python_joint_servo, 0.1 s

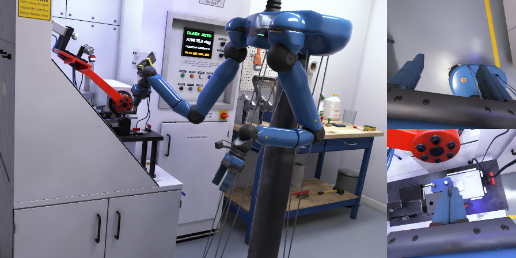R joints 29 19 111 -25 -102 -143, 485 -545 1129, 16 -57 -81, -97 -23 -3, 5. L joints 7 -43 139 0 -70 165, 272 242 965, 42 6 -90, -12 -99 -12, 94. Torso joints 799. Base. Camera 823 1468 1457, -32 -92 -21, -95 30 11
right.servo_j([0.503, 0.339, 1.931, -0.445, -1.778, -2.502])
right.gripper.move(0.005)
left.servo_j([0.126, -0.753, 2.421, -0.007, -1.226, 2.872])
left.gripper.move(0.094)
torso.move(0.799)
base.move(0.000, 0.000, 0.000)

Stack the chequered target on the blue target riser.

right.servo_j([0.516, 0.370, 1.891, -0.426, -1.793, -2.531])
right.gripper.move(0.000)
left.servo_j([0.135, -0.754, 2.420, -0.003, -1.224, 2.863])
